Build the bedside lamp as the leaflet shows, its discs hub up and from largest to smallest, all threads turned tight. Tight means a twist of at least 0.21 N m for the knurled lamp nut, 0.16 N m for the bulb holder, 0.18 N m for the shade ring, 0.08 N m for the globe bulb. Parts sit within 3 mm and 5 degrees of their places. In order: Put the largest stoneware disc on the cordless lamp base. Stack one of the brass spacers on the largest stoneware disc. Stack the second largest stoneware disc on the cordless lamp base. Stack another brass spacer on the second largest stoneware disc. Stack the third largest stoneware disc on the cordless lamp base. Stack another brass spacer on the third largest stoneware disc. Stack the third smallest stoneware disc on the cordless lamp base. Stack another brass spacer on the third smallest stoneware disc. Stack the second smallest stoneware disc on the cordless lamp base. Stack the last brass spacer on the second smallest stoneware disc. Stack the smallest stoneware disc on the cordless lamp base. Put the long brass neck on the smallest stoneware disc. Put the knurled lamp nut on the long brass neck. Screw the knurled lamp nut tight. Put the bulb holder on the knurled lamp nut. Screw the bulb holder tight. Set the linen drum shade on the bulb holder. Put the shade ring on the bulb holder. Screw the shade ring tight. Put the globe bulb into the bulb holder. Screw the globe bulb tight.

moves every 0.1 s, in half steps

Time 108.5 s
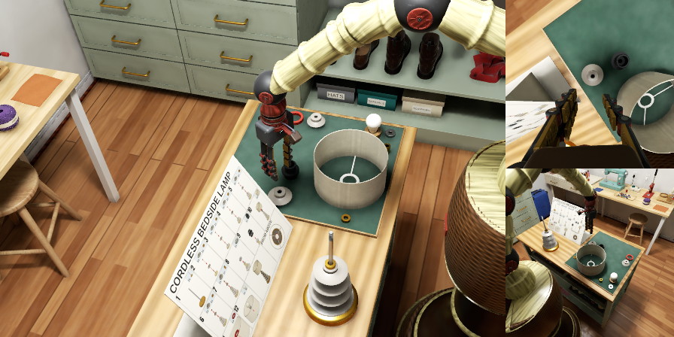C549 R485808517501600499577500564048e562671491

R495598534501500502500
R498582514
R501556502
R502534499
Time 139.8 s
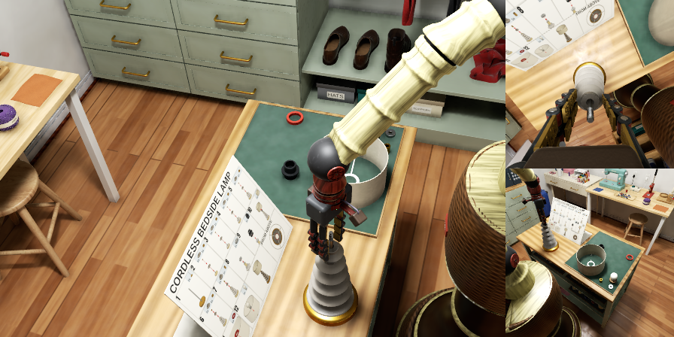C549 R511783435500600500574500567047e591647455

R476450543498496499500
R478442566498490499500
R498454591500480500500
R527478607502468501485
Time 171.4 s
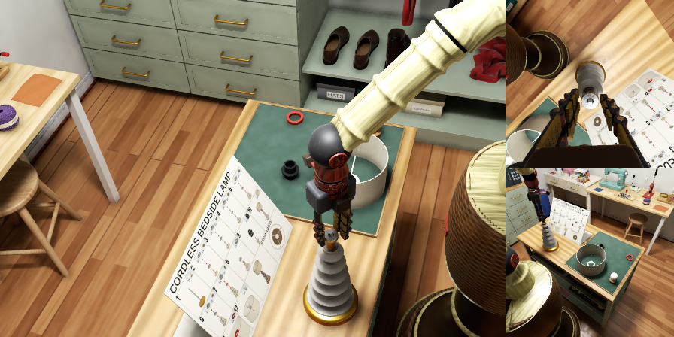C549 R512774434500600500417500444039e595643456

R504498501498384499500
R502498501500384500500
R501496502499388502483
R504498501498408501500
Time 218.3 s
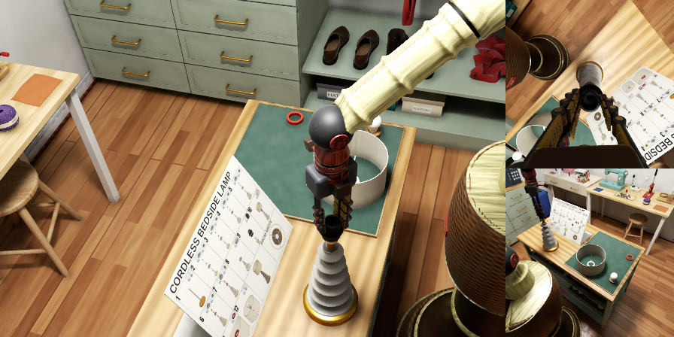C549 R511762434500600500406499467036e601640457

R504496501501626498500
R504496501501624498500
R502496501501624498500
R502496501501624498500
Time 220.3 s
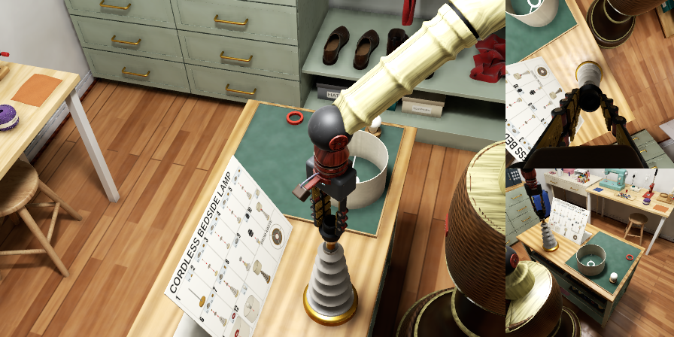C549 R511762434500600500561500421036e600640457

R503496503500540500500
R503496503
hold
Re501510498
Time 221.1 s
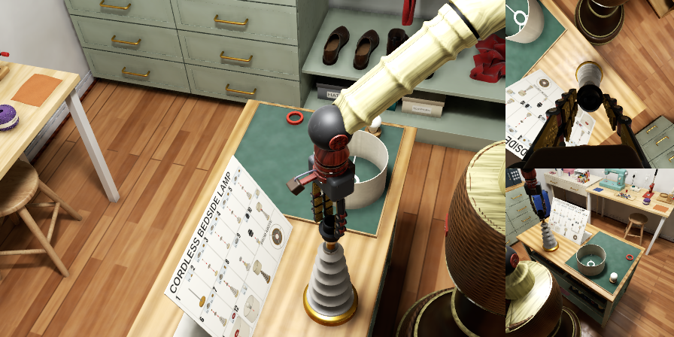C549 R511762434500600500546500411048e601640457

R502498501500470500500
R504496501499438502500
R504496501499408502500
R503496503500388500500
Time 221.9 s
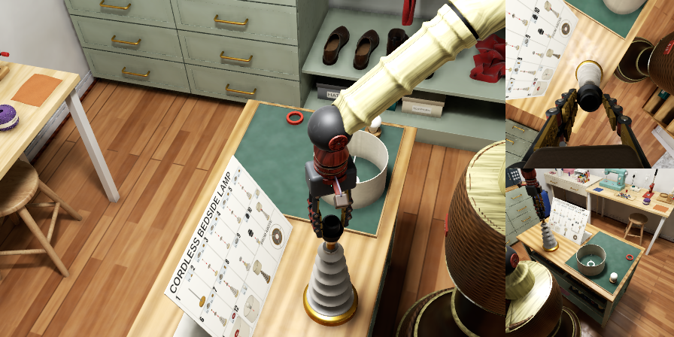C549 R511762434500600500596500528048e600640457

R503496503499374502500
R504496501500374500500
R502496501500376500500
R501498502500376500500
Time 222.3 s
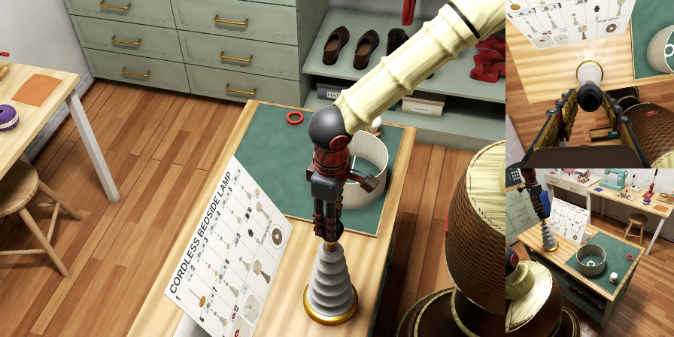C549 R511762434500600500539500592048e601640457

R503498503498376501500
R503496503498376501500
R504496501500376500500
R504496501500376500500
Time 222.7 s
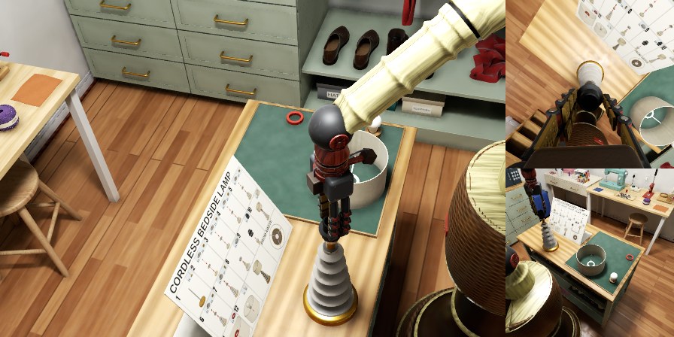C549 R512762434500600500453500588048e601640457

R502498501499376502500
R501496502499376502500
R503496503499376502500
R503496503500376500500
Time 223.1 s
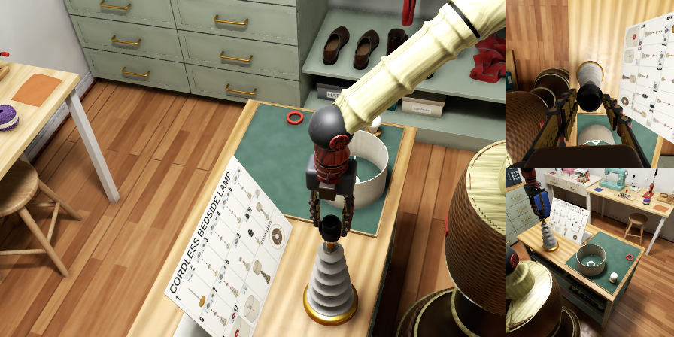C549 R511762434500600500402500519048e601640457

R504498501500376500500
R502498501500374500500
R502496501499374502500
R501496502498376501500
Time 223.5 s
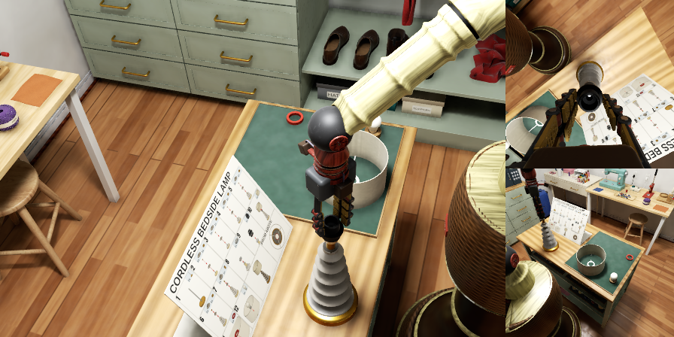C549 R511762434500600500424500435048e600640457

R504496501498376501500
R503496503500380500484
R503496503500400500500
R504496501500428500500
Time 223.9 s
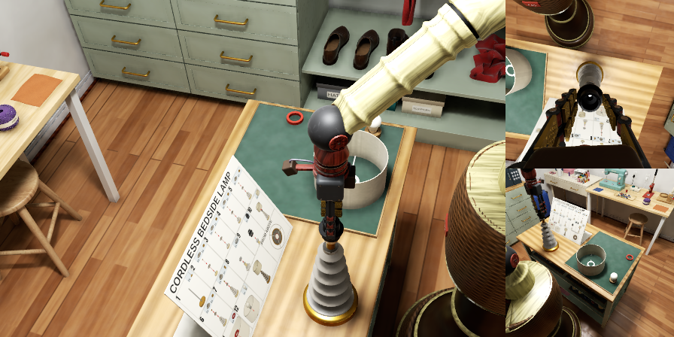C549 R511762434500600500485500401047e600640457

R504498501499460502500
hold
hold
hold
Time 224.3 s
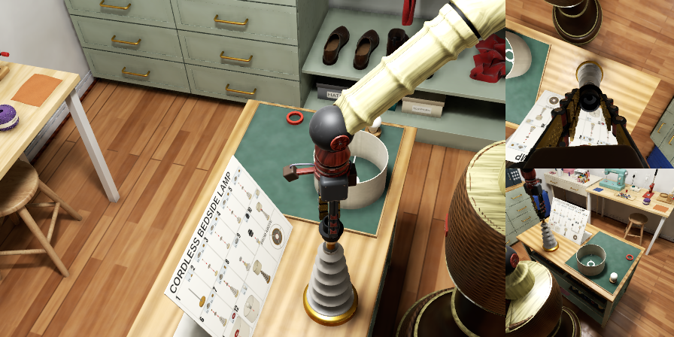C549 R511762434499600500502500400036e601640457

R503496503500500500492
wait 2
R503496503500530500500
R503496503501562498500
R503496503501594498504
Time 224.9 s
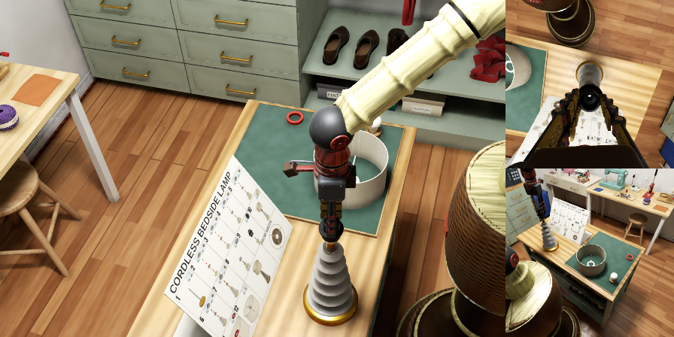C549 R511762434500600500482500402036e601640457

R503496503500612500500
R503496503500622500500
R504496501501624498500
R504496501501626498500
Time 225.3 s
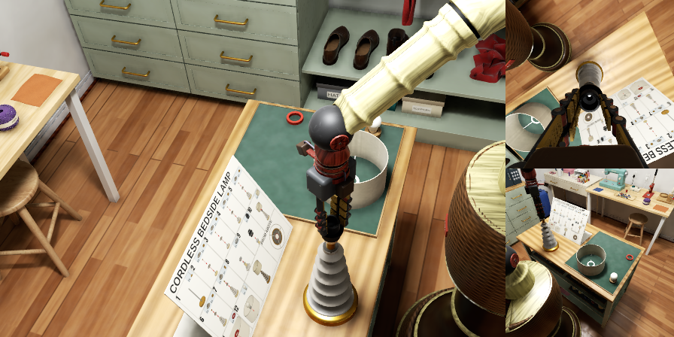C549 R511762434500600500415500448036e601640457

R504496501501624498500
R504496501501624498500
R504496501501624498500
R504496501501626498500
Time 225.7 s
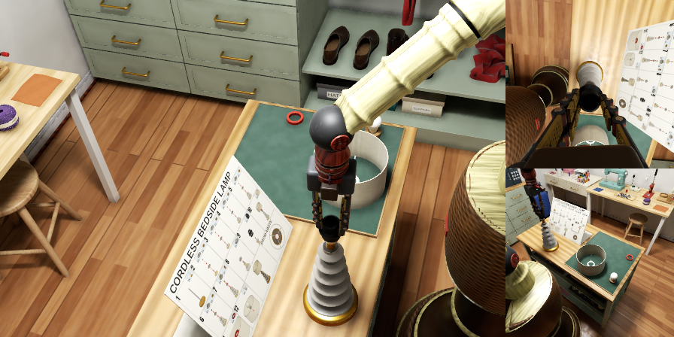C549 R511762434499600500403499522036e601640457

R504496501501626498500
R504496501499624498500
R504496501498624499500
R502496501498624499500
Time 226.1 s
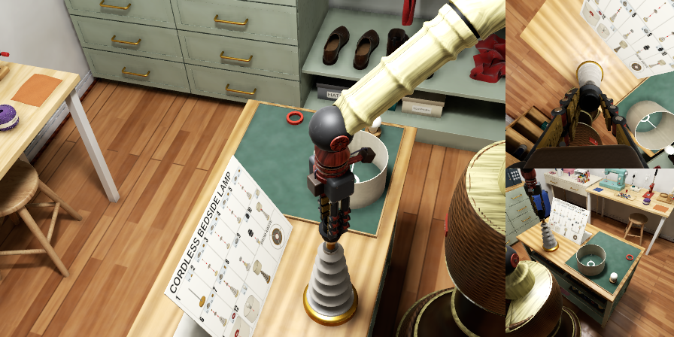C549 R512762434500600500466500594036e601640457

R502496501498624499500
R502496501500624500500
R502496501500626500500
R502496501500626500500
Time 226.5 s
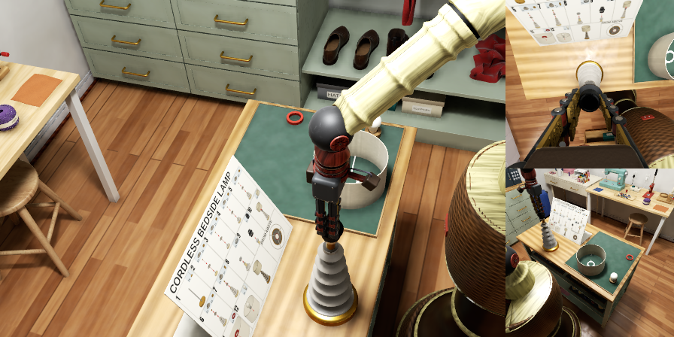C549 R512762434500600500552500585036e600640457

R502496501500624500500
R501496502500624500500
R501496502500624500500
R501496502500624500500
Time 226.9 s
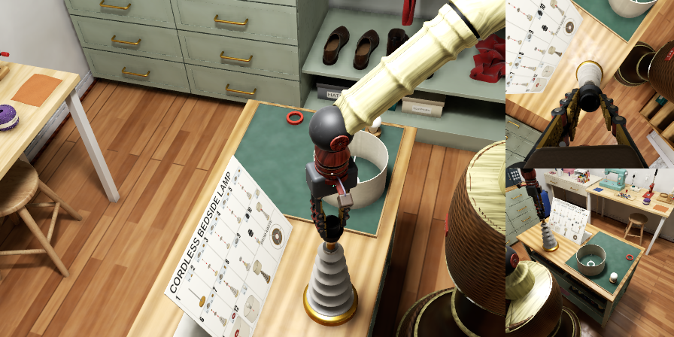C549 R512763434500600500599500514036e600640457

R501496502500624500500
R501496502501626498500
R501496502501622498511
R503496503500600500500
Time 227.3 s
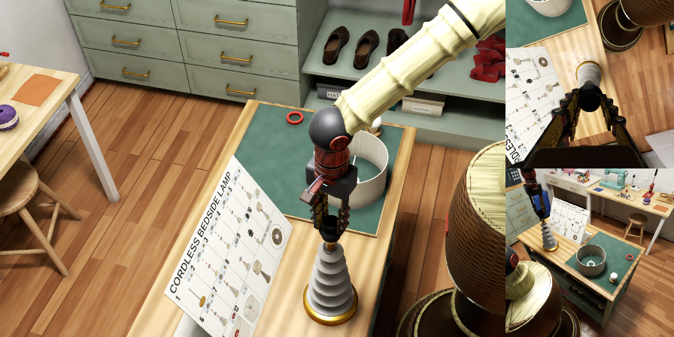C549 R511763434500600500573500432036e600640457

R503496503500572500500
R503496503500540500500
hold
hold
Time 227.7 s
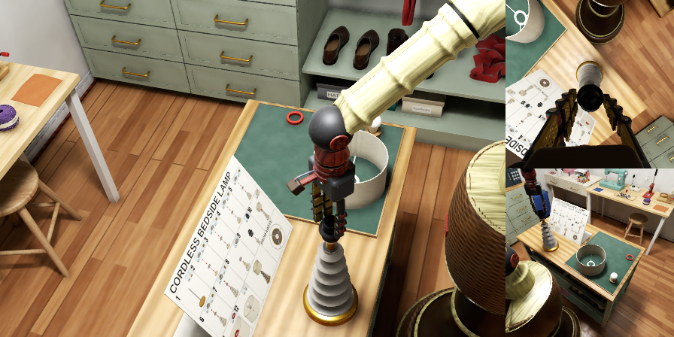C549 R511763434500600500546500411047e600640457

hold
hold
hold
R502498501500472500500
R502498501498442499500
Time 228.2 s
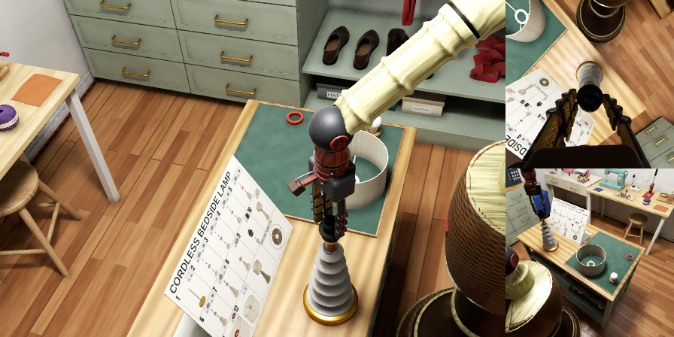C549 R512763434500600500552500415047e600640457

R502496501498414499500
R503496503499396502500
R503496503499386502500
R504496501500384500500
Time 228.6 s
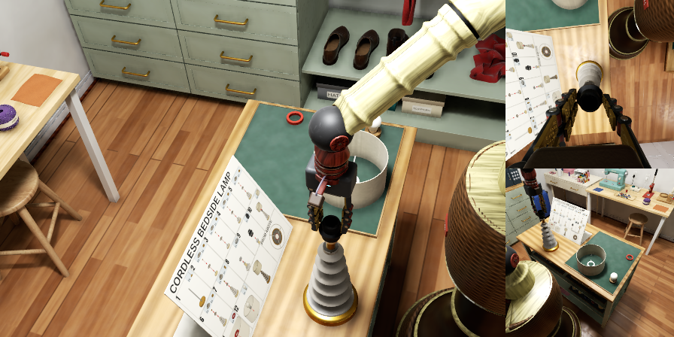C549 R511763434500600500595500468047e601640457

R504496501500384500500
R502498501500384500500
R503498503498384499500
R503496503498386501500
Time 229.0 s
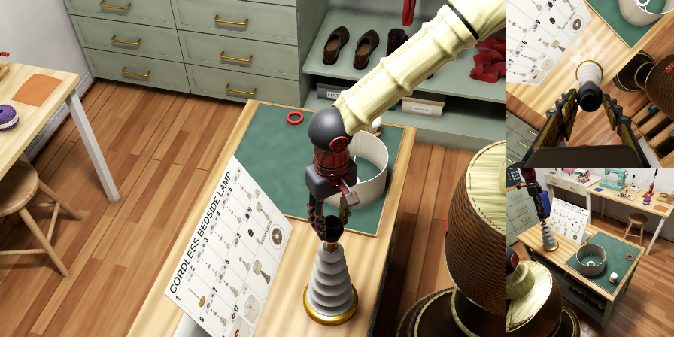C549 R511763434500600500588500548047e600640457

R503496503499386502500
R503496503499384502500
R502496501500384500500
R502496501500384500500
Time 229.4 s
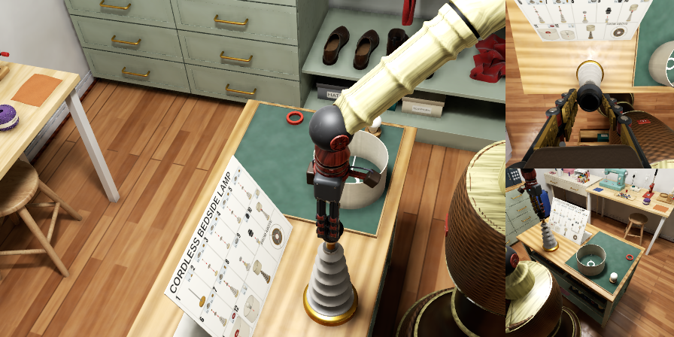C549 R512763434500600500524500597047e600640457

R502498501500384500500
R503498503499384502500
R503496503499384502500
R503496503500384500500
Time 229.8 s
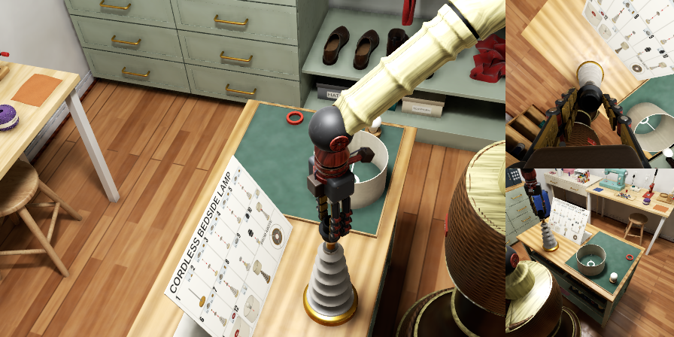C549 R511763434500600500445500583047e601640457

R504496501500386500500
R502498501498386499500
R502496501498384501500
R503496503499384502500
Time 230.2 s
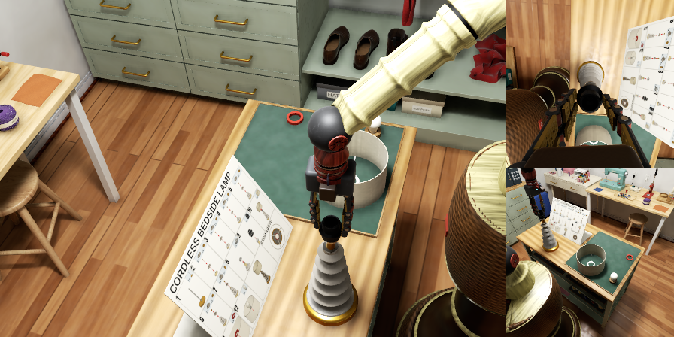C549 R511763434500600499401500516047e600640457

R503496503499384502500
R504496501500384500500
R502496501500384500500
R502498501499384502500
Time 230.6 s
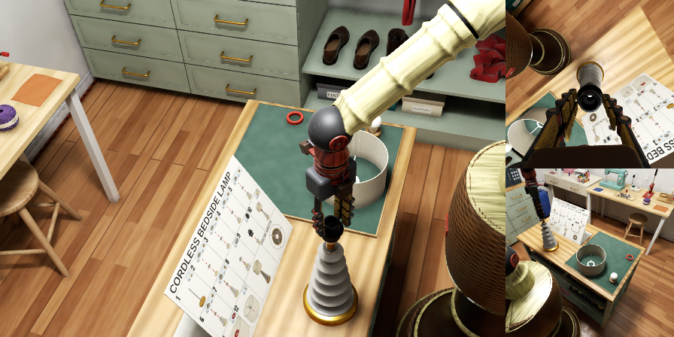C549 R511763434500600500422500438047e600640457

R503498503498384501500
R503496503498388501484
R503494503500408500500
R504496501500432500500
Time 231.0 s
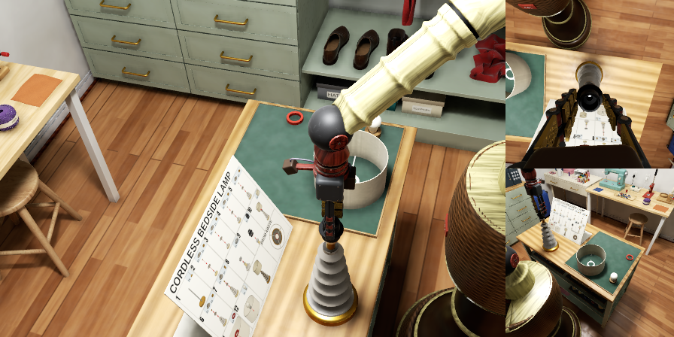C549 R511762434500600500487500401047e600640457

R502498501500464500500
Re499510498
R503496503499498502500
hold
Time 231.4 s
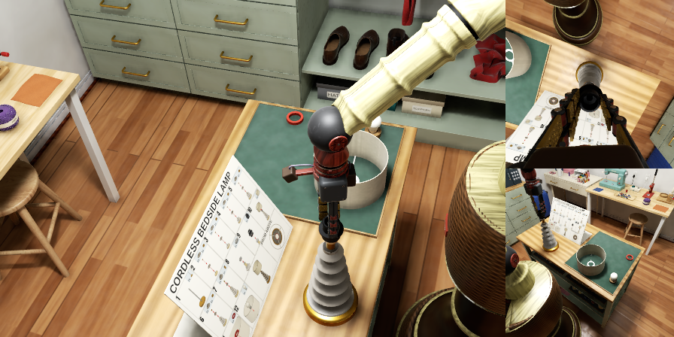C549 R511763434500600500503500400037e601641457

R504496501500500500500
R504496501500500500492
hold
hold
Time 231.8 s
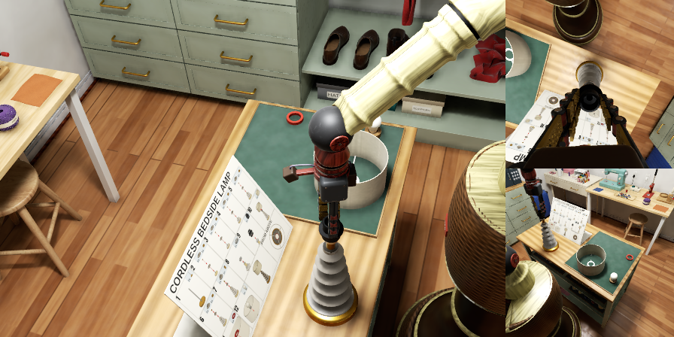C549 R511763434500600500503500400036e601640457

hold
R504496501500528500500
R504496501500560500500
R504496501501588498500
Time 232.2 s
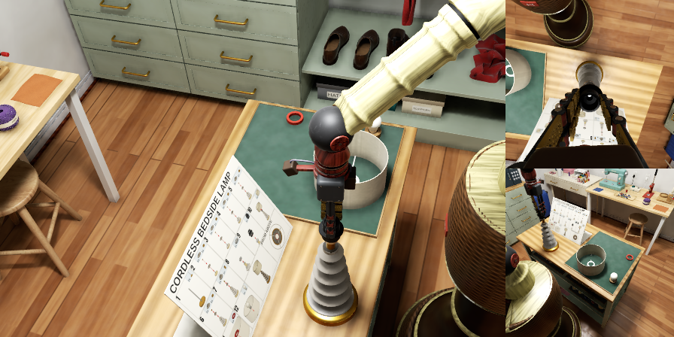C549 R511763434500600500476500403036e601640457

R504496501501604498504
R504496501501612498500
R504496501501616498500
R504496501501616498500
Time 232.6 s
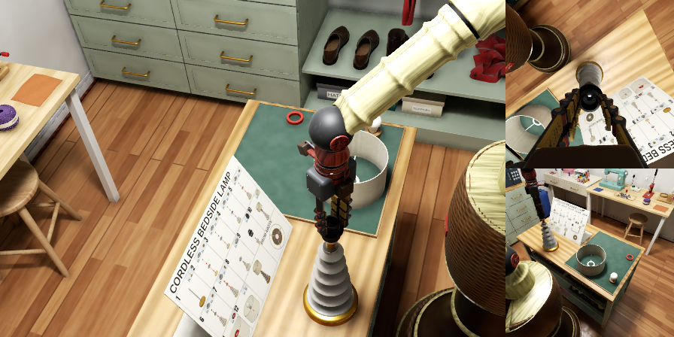C549 R511763434500600500413499450036e601640457

R504496501501616498500
R504496501501616498500
R504496501501616498500
R504496501501616498500
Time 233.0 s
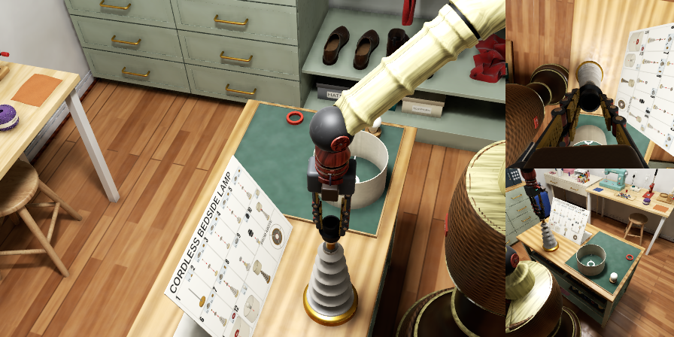C549 R511763434499600500404499530036e601640457

R504496501499616498500
R504496501499616498500
R502496501498616499500
R502496501498616499500
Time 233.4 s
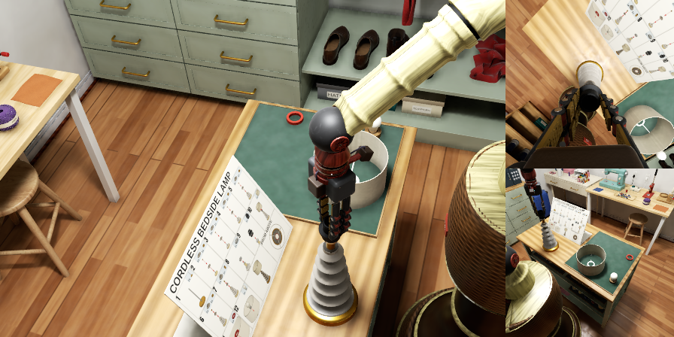C549 R512763434500600500457500590036e601640457

R502496501498616499500
R502496501498616499500
R502496501500616500500
R502496501500616500500
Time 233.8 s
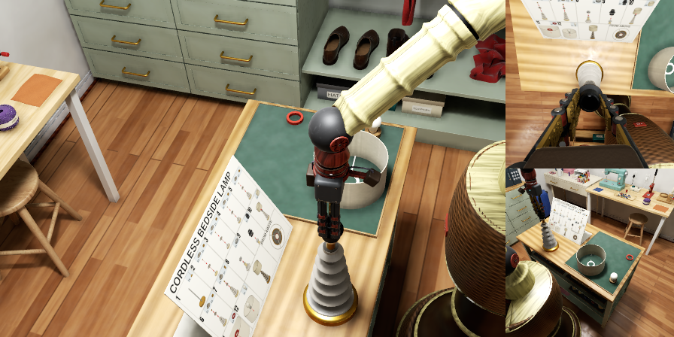C549 R512763434500600500538500593036e600640457

R502496501500616500500
R502496501500616500500
R502496501500616500500
R502496501500616500500
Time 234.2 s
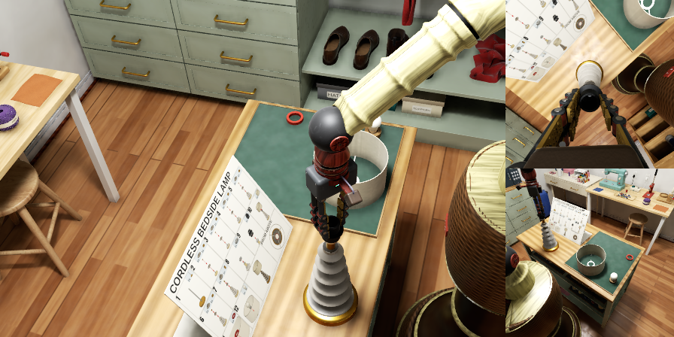C549 R512763434500600500594500535036e600640457

R502496501500616500500
R501496502501616498500
R503496503501616498500
R503496503501616498500
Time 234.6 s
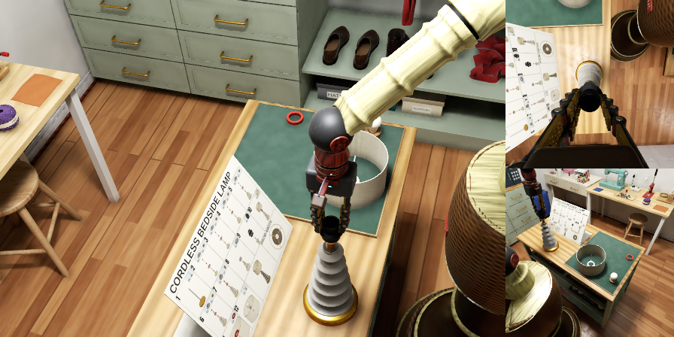C549 R511763434500600500589500454036e600640457

R503496503500612500511
R504496501500592500500
R504496501501568498500
R504496501501536498500
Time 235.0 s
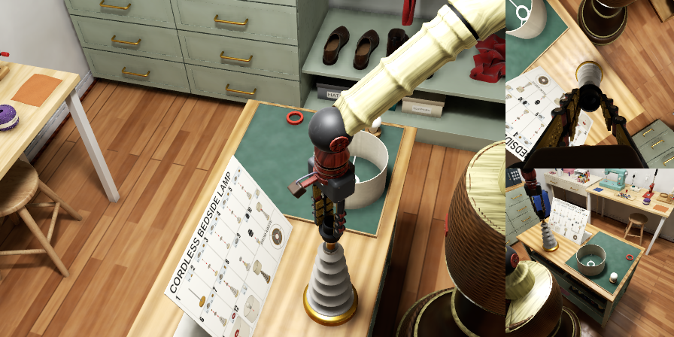C549 R511763434500600500548500412037e600640457

R504496501500514500500
hold
hold
hold
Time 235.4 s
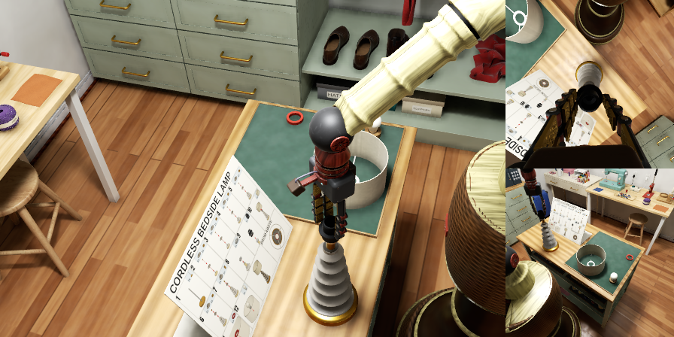C549 R512763434500600500546500411048e600640457

hold
R501496502500472500500
R503496503500442500500
R503496503498414499500
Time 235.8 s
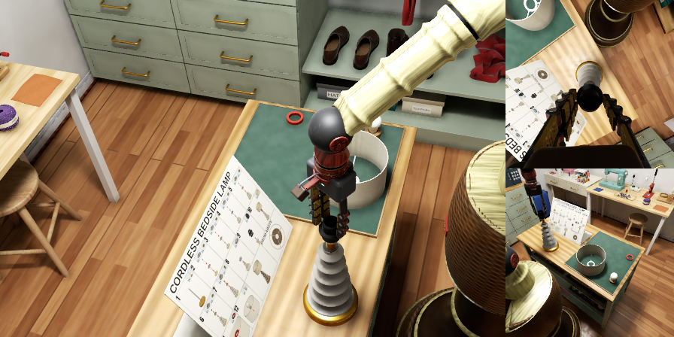C549 R512763434500600500568500426048e600640457

R503498503498398499500
R501496502499390502500
R502496501499388502500
R504496501499388502500
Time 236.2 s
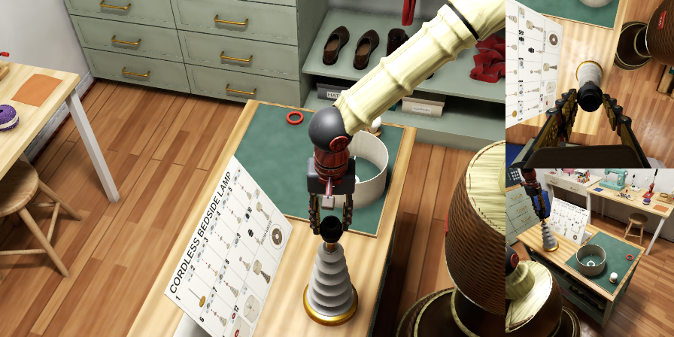C549 R511763434500600500599500485048e600640457

R504498501500388500500
R503496503500388500500
R501496502498388499500
R501496502498388499500
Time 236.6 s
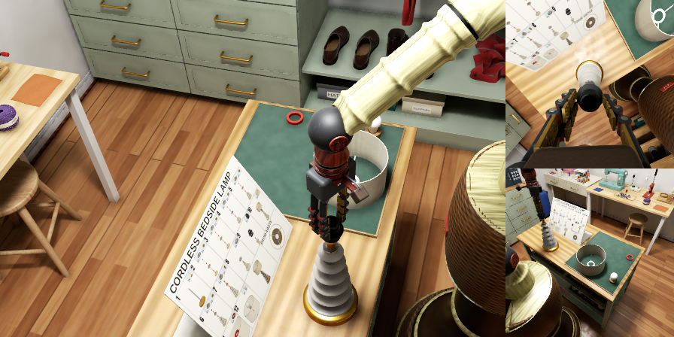C549 R511763434500600500579500561048e600640457

R503498503500386500500
R504496501499386502500
R504496501499388502500
R504496501499388502500
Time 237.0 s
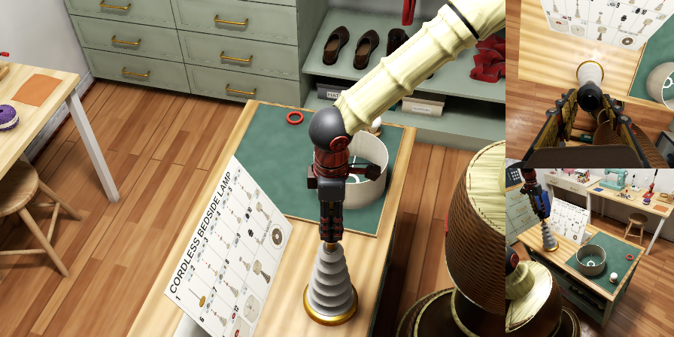C549 R512763434500600500501500600048e600640457

R503498503500388500500
R501498502500388500500
R501496502500392500484
R502496501498410499500
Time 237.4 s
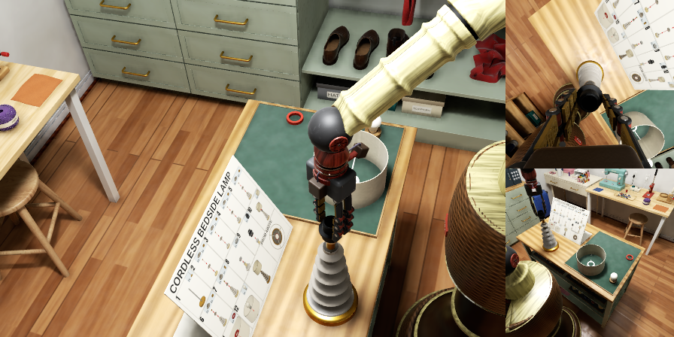C549 R511763434500600500430500572048e600640457

R504496501498434499500
R503496503499464502500
R503496503499486502500
hold
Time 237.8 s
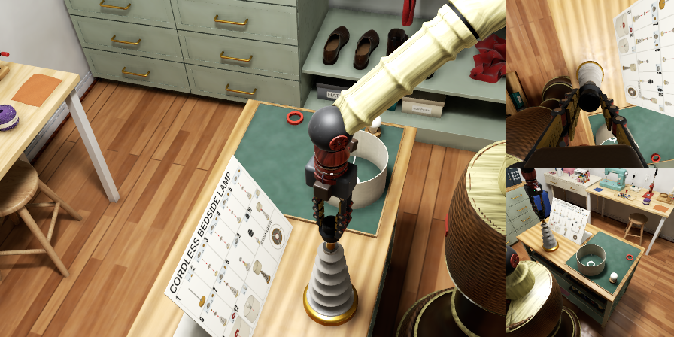C549 R511763434500600500416500554037e600640457

Re493512496
hold
R504498501500500500492
hold
hold
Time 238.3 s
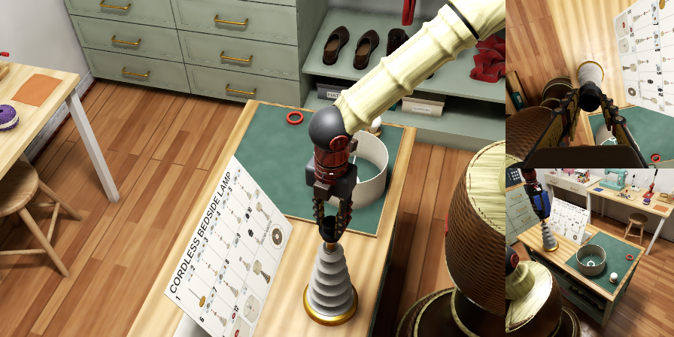C549 R511763434500600500416500554036e601641457

R504498501500526500500
R504498501500556500500
R504498501501582498500
R502498501501598498504
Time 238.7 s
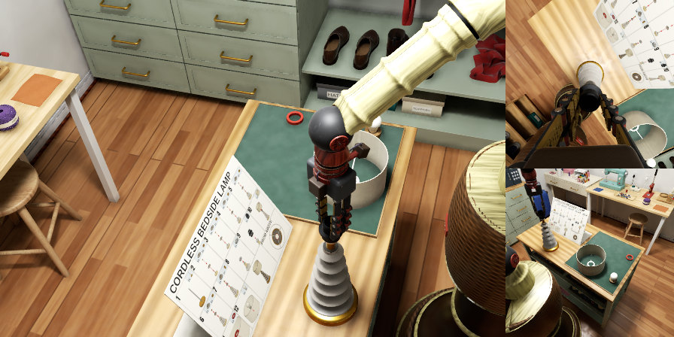C549 R511763434500600500446500584036e601641457

R502498501501608498500
R502498501500610500500
R502498501500610500500
R502498501500610500500
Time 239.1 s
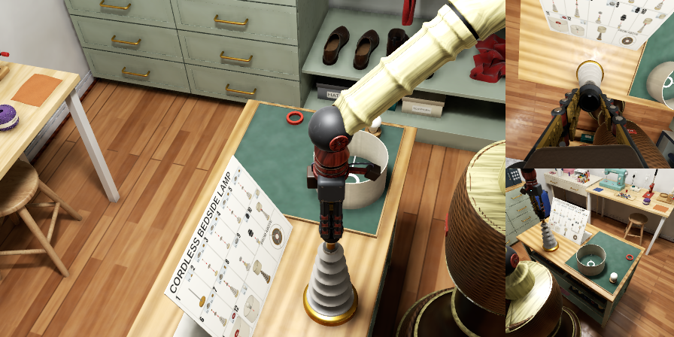C549 R512763434500600500521500598036e600641457

R502498501500610500500
R502498501501610498500
R502498501501610498500
R502498501502610499500
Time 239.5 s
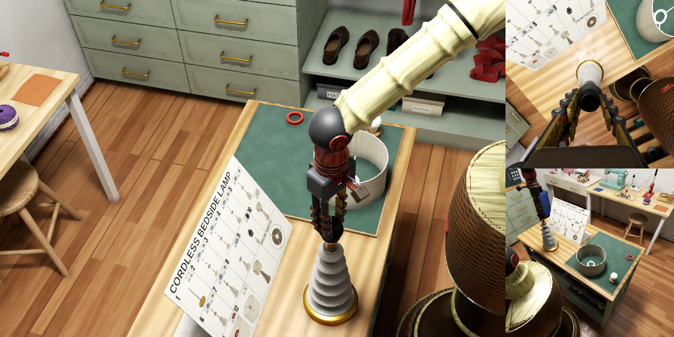C549 R512763434500600499584501554036e600641457

R502498501502610499500
R501498502501606498500
R501498502501588498500
R501498502501564498500
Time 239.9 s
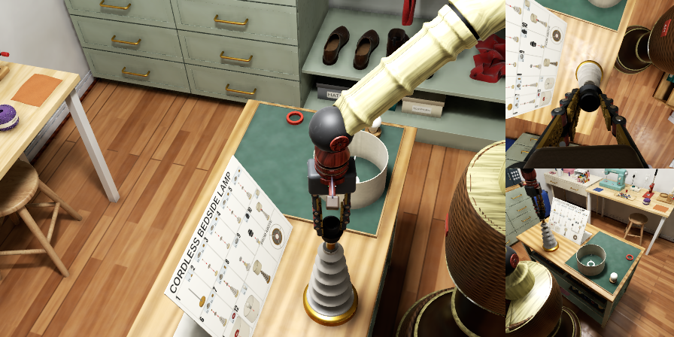C549 R512763434500600500599500490036e600641457

R501498502500536500500
hold
R501498502500504500500
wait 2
R503496503500500500500
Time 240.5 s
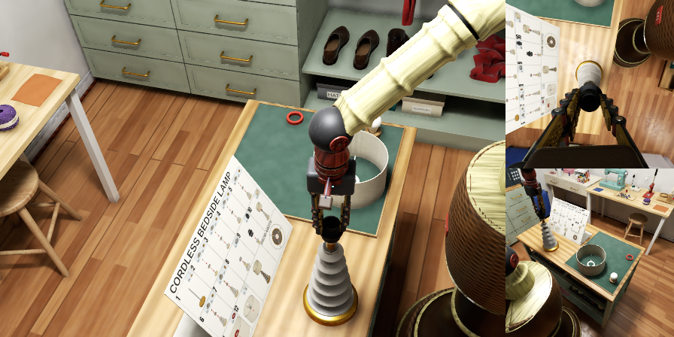C549 R512763434500600500598500480036e600641457

hold
hold
hold
R501496502500500500514
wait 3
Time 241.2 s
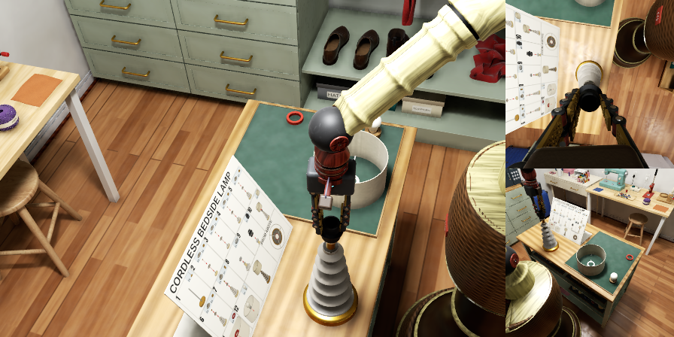C549 R512763434500600500598500480037e600641457

hold
R504498501
hold
R504484501
